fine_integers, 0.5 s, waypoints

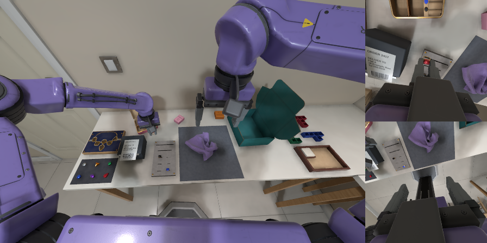R 348 -88 380, 0 0 -100, 0 -100 0, 94. L 487 169 108, -1 0 -100, 27 -96 0, 15. Base. Camera 126 2 644, 63 2 -78, 3 -100 0
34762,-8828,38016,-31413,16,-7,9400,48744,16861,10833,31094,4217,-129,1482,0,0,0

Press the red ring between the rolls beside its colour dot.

34761,-8808,38018,-31414,18,2,9400,60990,20514,9319,30660,6840,-9,0,-20,0,0
